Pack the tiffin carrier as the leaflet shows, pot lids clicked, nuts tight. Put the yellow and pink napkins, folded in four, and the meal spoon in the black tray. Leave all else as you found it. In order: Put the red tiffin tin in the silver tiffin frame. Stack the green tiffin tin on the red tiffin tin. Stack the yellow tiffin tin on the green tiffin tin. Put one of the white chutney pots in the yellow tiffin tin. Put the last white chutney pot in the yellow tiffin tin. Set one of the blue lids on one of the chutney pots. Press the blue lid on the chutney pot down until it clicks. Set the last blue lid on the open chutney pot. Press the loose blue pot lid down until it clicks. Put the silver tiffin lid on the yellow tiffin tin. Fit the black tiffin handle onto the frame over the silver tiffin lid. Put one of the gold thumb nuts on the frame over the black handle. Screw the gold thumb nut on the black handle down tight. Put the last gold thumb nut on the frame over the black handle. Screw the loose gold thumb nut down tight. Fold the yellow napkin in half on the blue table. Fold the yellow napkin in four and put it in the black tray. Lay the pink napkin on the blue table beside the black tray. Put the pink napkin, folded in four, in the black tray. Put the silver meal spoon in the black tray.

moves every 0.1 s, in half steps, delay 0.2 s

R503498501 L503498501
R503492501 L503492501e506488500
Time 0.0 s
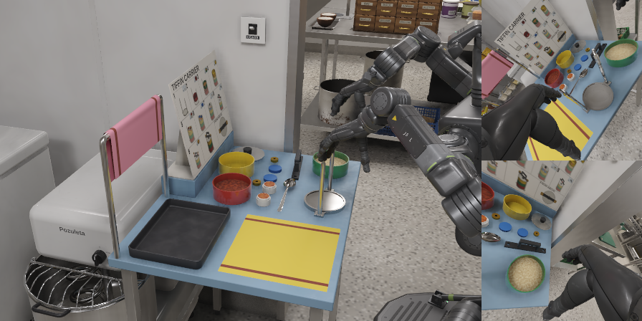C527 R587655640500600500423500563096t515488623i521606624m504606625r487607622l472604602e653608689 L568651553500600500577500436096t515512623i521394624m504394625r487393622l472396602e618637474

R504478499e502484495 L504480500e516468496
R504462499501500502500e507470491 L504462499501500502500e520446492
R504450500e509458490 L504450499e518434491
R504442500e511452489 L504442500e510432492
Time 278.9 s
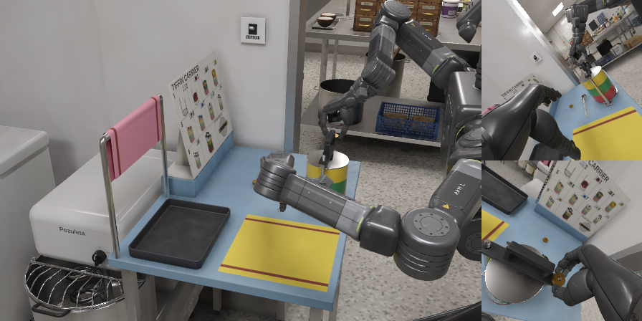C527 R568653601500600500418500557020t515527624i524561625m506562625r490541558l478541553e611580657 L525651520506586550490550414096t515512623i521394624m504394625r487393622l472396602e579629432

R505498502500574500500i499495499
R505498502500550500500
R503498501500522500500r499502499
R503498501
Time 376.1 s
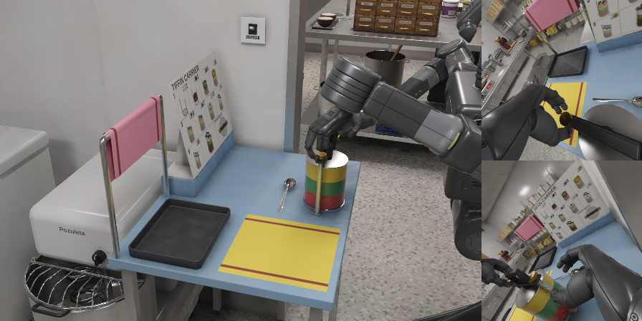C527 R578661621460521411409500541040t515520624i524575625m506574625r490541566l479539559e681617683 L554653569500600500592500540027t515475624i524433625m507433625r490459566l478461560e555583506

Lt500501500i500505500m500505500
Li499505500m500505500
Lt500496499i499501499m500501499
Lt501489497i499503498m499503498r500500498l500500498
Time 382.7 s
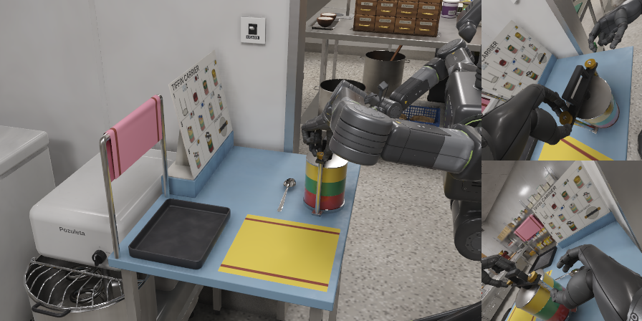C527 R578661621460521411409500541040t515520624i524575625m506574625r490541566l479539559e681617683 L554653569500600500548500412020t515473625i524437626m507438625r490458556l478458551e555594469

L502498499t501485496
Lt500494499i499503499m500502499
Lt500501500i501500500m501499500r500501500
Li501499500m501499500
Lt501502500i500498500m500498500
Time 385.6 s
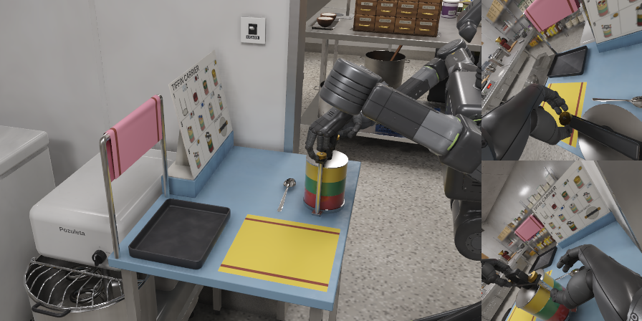C527 R578661621460521411409500541040t515520624i524575625m506574625r490541566l479539559e681617683 L554653569500600500592500540024t515474625i524436626m507435625r490460566l478461560e555584506

Li500501500m500505500
Lm500506500
Lt500495499i500504499m500501499
Lt501488497i499508498m499503498r500500499l501500499
Lt501484496i499509498m499505497r500500497l501500497
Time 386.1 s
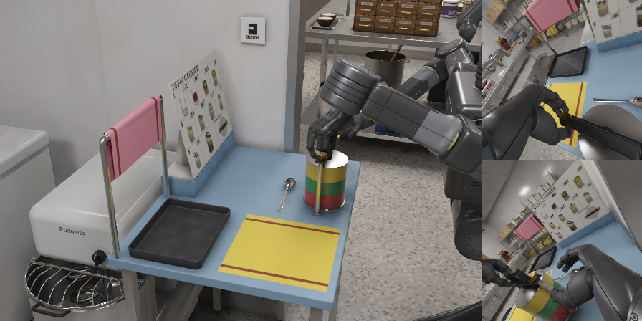C527 R578661621460521411409500541040t515520624i524575625m506574625r490541566l479539559e681617683 L554653568500600500592500540021t515475625i524438626m507439626r490460566l478461560e555584506

L501498497500502500500
L499498498500522500500m500506498r500500497e500494485
L499498498500548500500i498509497r500500497l500500498
L499498498502572499500l500500498
L500500500502586499500r500500497l500499498e494510421
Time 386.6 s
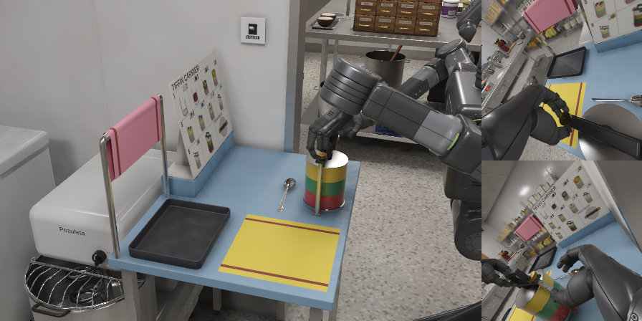C527 R578661622460521411409500541040t515520624i524575625m506574625r490541566l479539559e681617683 L554653569500600500595500530019t515474624i525439626m506440625r491460562l479460557e555584503

L502500499500594500500r499500497l501499498
L502498499500594500500
L502498499500594500500t502484496i498510497m500506497r500499498l500499498e501532407
L504498499500594500500t502482495i498511496m499507496l500500498
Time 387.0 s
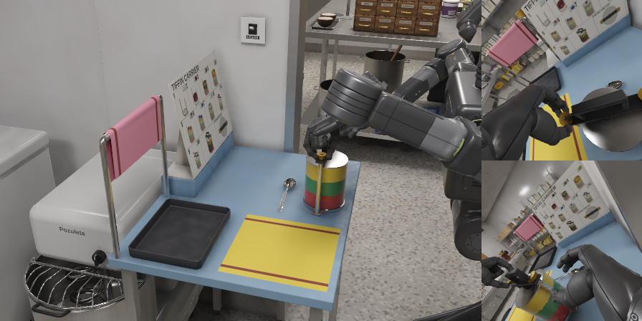C527 R578661621460521411409500541040t515520624i524575625m506574625r490541566l479539559e681617683 L554653569500600500595500469019t515473624i524439626m506440625r490460559l479460554e554587485

L504498499502584499500t502481495i498512496m499508496l500500498
L504498499502568499500t501482495r499499499l500499498
L504498499502542499500e505510474
Lr499499499
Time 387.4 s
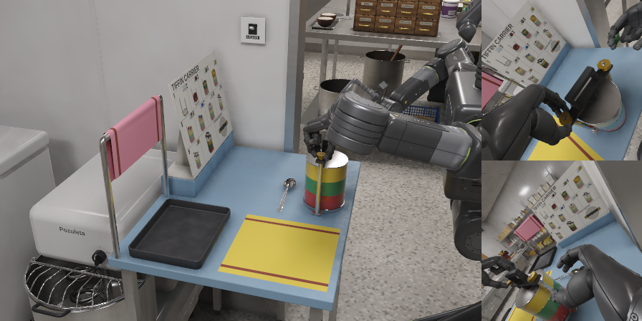C527 R578661621460521411409500541040t515520624i524575625m506574625r490541566l479539559e681617683 L554653569500600500558500419019t515473624i525439626m506440625r490459557l479459552e555594471

hold
L501498497
hold
hold
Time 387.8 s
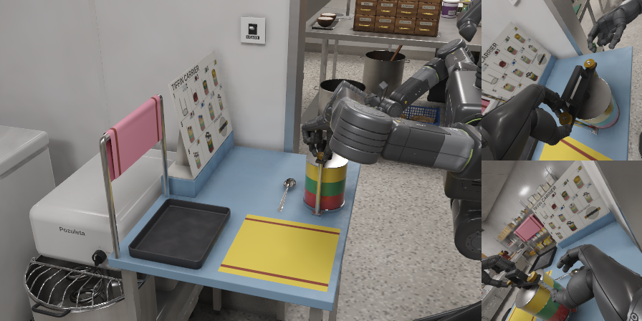C527 R578661621460521411409500541040t515520624i524575625m506574625r490541566l479539559e681617683 L554653569500600501547501412019t514473624i525439626m506440625r490458556l478458551e555594469

Lt502489497i498507497m500505498r500499500
Lt500498500i500501500m500501500r500499500
Lt500501500i500499500m500499500r500501500
Lt500501500i500499500m500499500r500501500
Lt500502500i500498500m500498500
Lt500502500i500498500m500498500
Lt500504500i500493500m500493500r500501502l500501502
Lt501502500i499495500r500501503l500501503
Lt501499500r500501507l501502506
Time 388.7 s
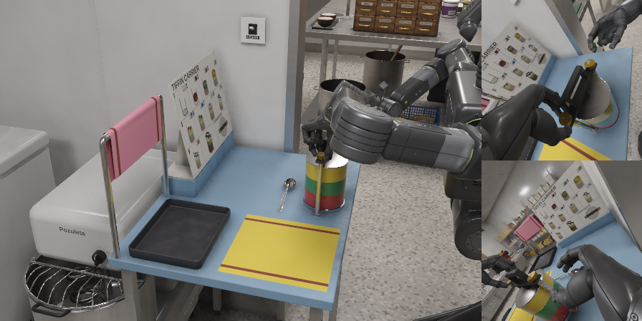C527 R578661621460521411409500541040t515520624i524575625m506574625r490541566l479539559e681617683 L554653569500600501548501412025t514476625i525435626m506436626r490458556l478458551e555594469

Li499500499l500501503
L499500498500486500500m501500500r500500504
L501500497499452498500r500500502l500500502
L501500497497420499500r500500502
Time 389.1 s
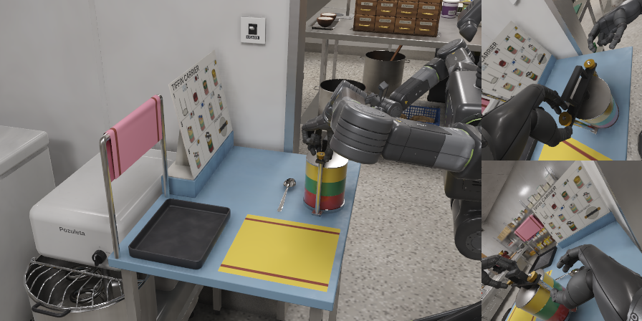C527 R578661621460521411409500541040t515520624i524575625m506574625r490541566l479539559e681617683 L554653569500600501549500413030t515476625i524431626m506431626r490460563l478460556e555594470

L499498498498398501500r500500502e492462587
L499498498500388500500r500500502l500500502e497458607
L497498497501384502500
L499498496498388501500l501500501e507474614
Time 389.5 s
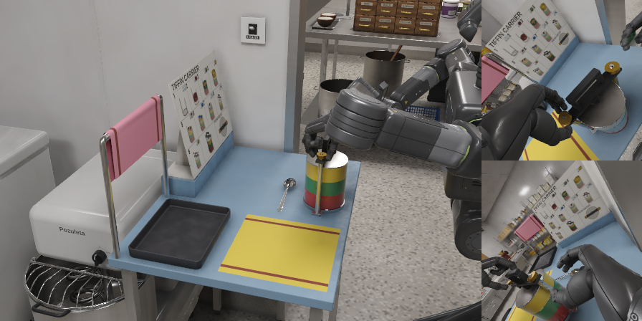C527 R578661621460521411409500541040t515520624i524575625m506574625r490541566l479539559e681617683 L554653569501600500589499455030t515476625i523431625m507431626r490460565l478460558e554587486

L500498496498400501500
L500498496498420501500l501501501
L500498496498454501500
hold
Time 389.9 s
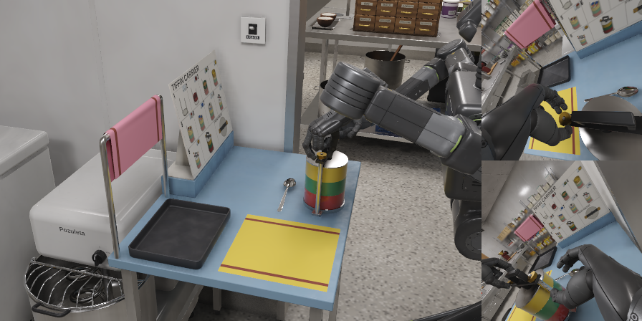C527 R578661622460521411409500541040t515520624i524575625m506574625r490541566l479539559e681617683 L554653569500600500596500528030t515476625i523431625m507431626r490460566l479460559e555584505

hold
Lt500495500i500503500m500505500
Lt500494500i500504500m500506500
Lt500499500i500504500m500506500
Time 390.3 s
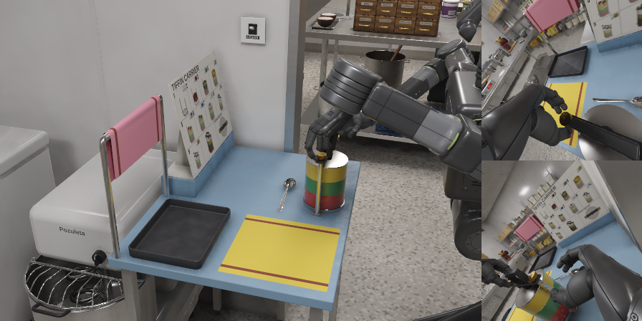C527 R578661621460521411409500541040t515520624i524575625m506574625r490541566l479539559e681617683 L554653568500600500592500540030t515476625i523431625m507431626r490460566l479461560e555584506

Li500504500m500506499
Li500504500m500506499
Li500505500m500501500
Lt501496499i500501500m500501500
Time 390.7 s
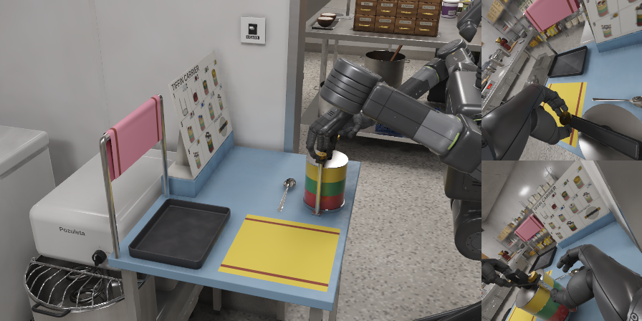C527 R578661622460521411409500541040t515520624i524575625m506574625r490541566l479539559e681617683 L554653569500600500592500540023t515475625i523436625m507438625r490460566l479461560e555584506

Lt501489498i500502499m499503499r500500498l500500499
Lt501484496i499504498m499506497r500500497l500500497
Lt501486497i499505498l501500497
L499500498502508499500i499507498m500507497r500500497
L499500498502532499500r500500497l501499497
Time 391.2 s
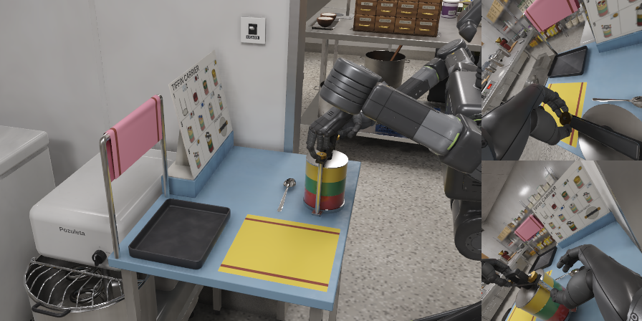C527 R578661622460521411409500541040t515520624i524575625m506574625r490541566l479539559e681617683 L554653569500600500592500540019t514473624i524437625m506439625r490460564l479461558e555584506

L497498499500558500500e497498454
L498498501500578500500t502486496r500500497l500500498
L500498500500590500500r500500497l500500498
L500500500502594499500l500500498e497520406
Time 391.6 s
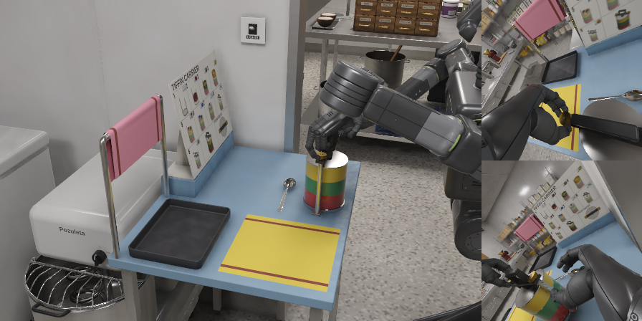C527 R578661621460521411409500541040t515520624i524575625m506574625r490541566l479539559e681617683 L554653569500600500599500512019t515473625i524438625m506440625r490460561l479460555e554584497

L500500500502596499500r500499497l500499498
L503498501500596500500
L503498501500590500500e506530424
L502498499502578499500t501486497r500499499l500499499
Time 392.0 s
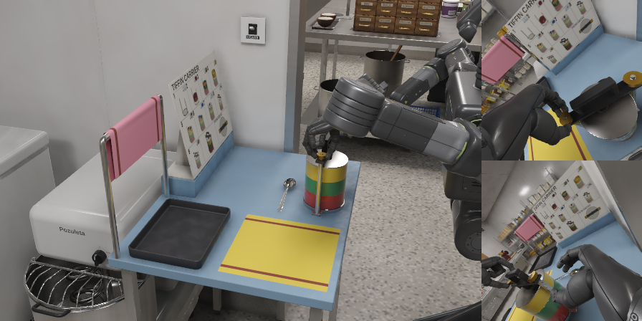C527 R578661621460521411409500541040t515520624i524575625m506574625r490541566l479539559e681617683 L554653569501600500585499447019t515472624i524437625m506440625r490460558l479460552e554590478

L504498499503558501500t501485496i499508498m500507497
L504498499503530501500t501484496r500499499l500499499
L502498499500510500500t501483495i498509497m499509496r499498499
Lt501482495
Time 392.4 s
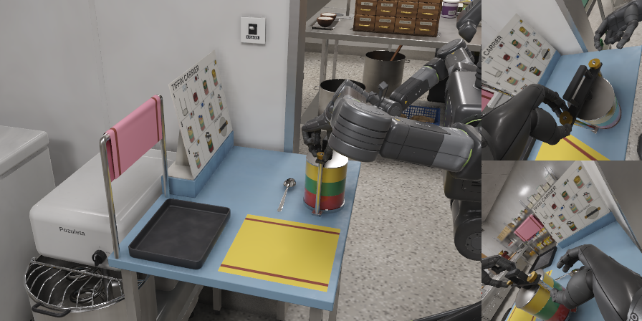C527 R578661621460521411409500541040t515520624i524575625m506574625r490541566l479539559e681617683 L554653569500600500549501413019t515472624i524437625m507440625r490459557l478459551e555594469

hold
Lt502484496m500507497
Lt501493499i500504499m500503499
Lt501500500i501500500m501500500
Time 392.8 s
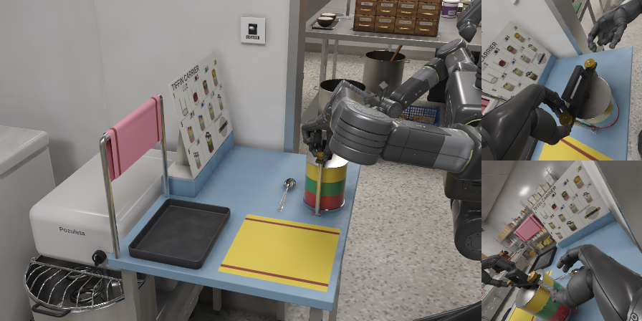C527 R578661621460521411409500541040t515520624i524575625m506574625r490541566l479539559e681617683 L554653569500600500548500412021t514474625i524437625m506439626r490457556l478458551e555594469

Lt500501500i500499500m500499500
Lt500501500i500498500m500498500
Lt500502500i499498500m500498500
Lt500504500i500496500m500496500
Lm500496500
Lt500501500r500501501
Lt501499500m500496500r500500503l500501501
Lt501498500r500501504l501502505
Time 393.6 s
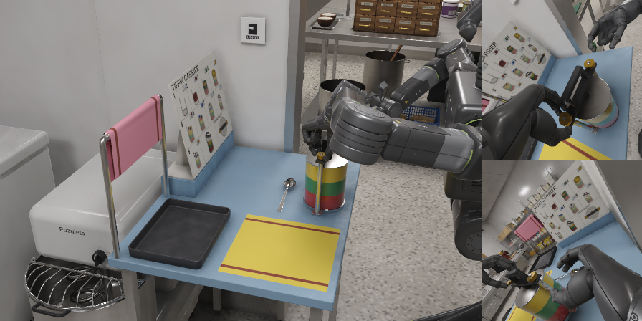C527 R578661621460521411409500541040t515520624i524575625m506574625r490541566l479539559e681617683 L554653569500600500548500412030t514478625i523432625m506434626r490457556l478458551e555594470

L501500497500474500500m500498500r501503505l500502504
L500500496500436500500r500502506l501501506
L499498498500408500500r500501505e493462569
L499498498500392500500l501500504
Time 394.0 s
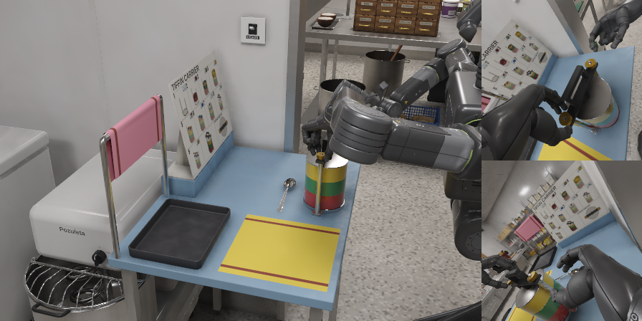C527 R578661621460521411409500541040t515520624i524575625m506574625r490541566l479539559e681617683 L554653569500600500559500419030t515476625i523432625m506431626r490460561l478460555e554593473

L497498499500386500500r500500502e500456612
L499498496500384500500
L499498496498392501500
L500498496498406501500
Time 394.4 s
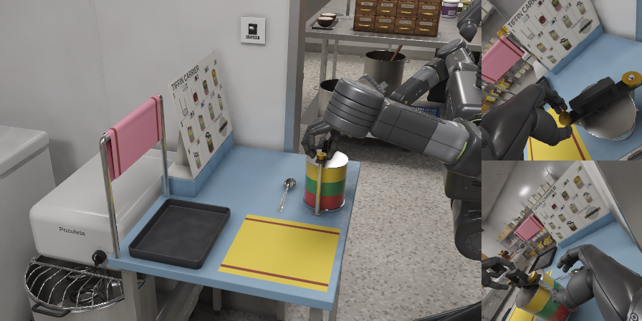C527 R578661621460521411409500541040t515520624i524575625m506574625r490541566l479539559e681617683 L554653569501600501598499483029t515476625i523432625m506431626r490460566l479461559e554585494

L500500496498434501500e507496560
hold
L500498496500492500500
Lt500498500i500501500m500501500
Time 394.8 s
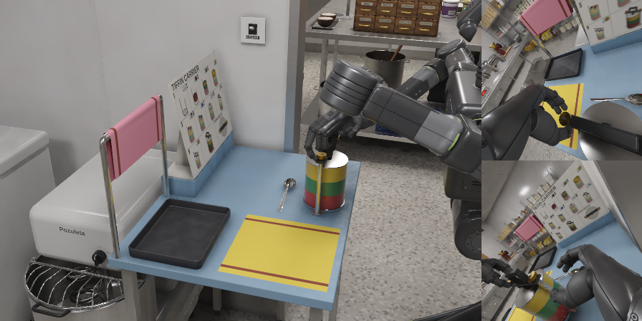C527 R578661622460521411409500541040t515520624i524575625m506574625r490541566l479539559e681617683 L554653569500600500592500539029t515476625i523432625m506431626r490460566l479461560e555584506

Lt500494500i500505500m500505500
Lt500494500
Lt500499500i500505500m500506500
Lt500500499m500506500
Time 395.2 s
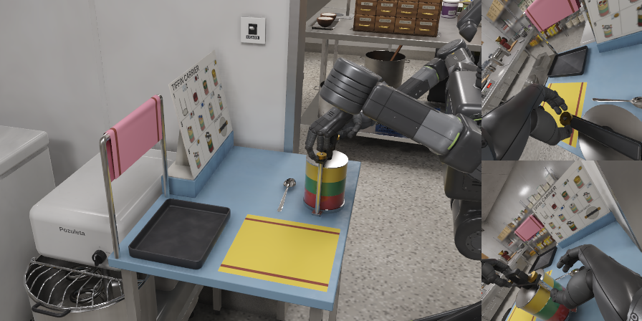C527 R578661621460521411409500541040t515520624i524575625m506574625r490541566l479539559e681617683 L554653568500600500592500540025t515474625i523434626m506434626r490460566l479461560e555584506

Li500501500m500506500
Lm500506499
Lt501493499i500503499m500502499
Lt501486497i499506498m500503497r500499498l500500498
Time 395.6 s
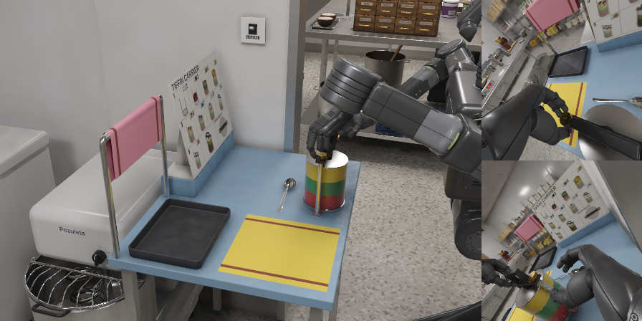C527 R578661621460521411409500541040t515520624i524575625m506574625r490541566l479539559e681617683 L554653568500600500592500540021t515474624i524437626m506440626r490460566l479461560e555584506

Lt502484496i499507498m500504497r500500497
Lm500505497l501500497
L499498498500518500500i499507498m500506498r500500497
L497498499500544500500r500500497l501499498
L497498499500568500500i499508498l500500498
L498498501500584500500r500500497l500500498e494508427
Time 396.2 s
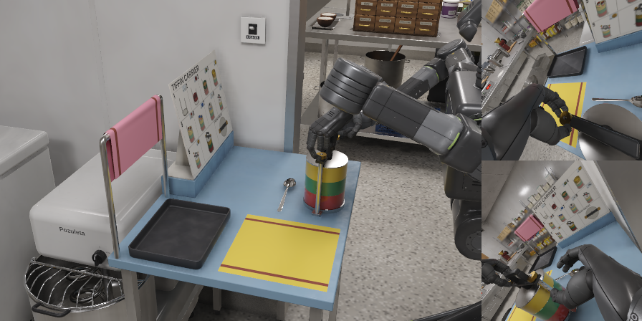C527 R578661622460521411409500541040t515520624i524575625m506574625r490541566l479539559e681617683 L554653569500600500595500532019t515472624i524437626m506440625r490460562l479460556e554584503

L500498500500592500500t501485496l500500498
L500498500502594499500m500506497r500499497l500499498e499524406
L503500501502594499500l500499498
L503498501500596500500t502484496i499509497m500507497r500499498l500499498
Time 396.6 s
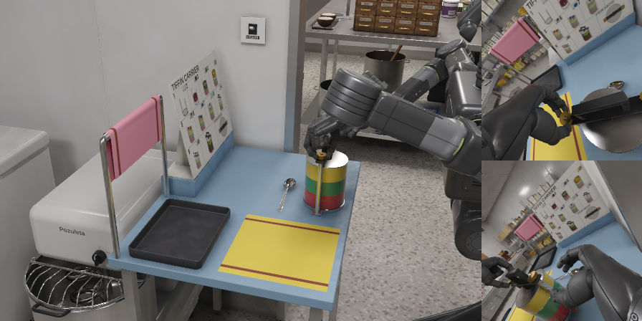C527 R578661621460521411409500541040t515520624i524575625m506574625r490541566l479539559e681617683 L554653569500600500596500472019t515472624i524437626m506440625r490460559l479460554e554587486

L502498499500588500500e508530428
L502498499502570499500t503483496m499508497r500499499l500499499
L504498499502546499500t503482495i498510497
Lr499499499
